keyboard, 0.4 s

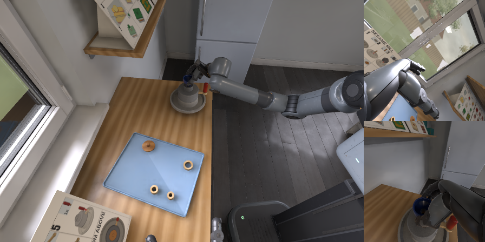R 44 607 730, -57 82 4, 7 1 100, 51, tips 16 14 123, 27 81 124, 6 82 124, -14 43 57. L 10 380 40, -24 -4 97, 97 1 24, 96, tips 17 13 122, 29 -106 124, 6 -107 125, -18 -107 121. Camera 1653, 1 79 61, 100 -1 0

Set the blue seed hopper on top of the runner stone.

R> f10 x15
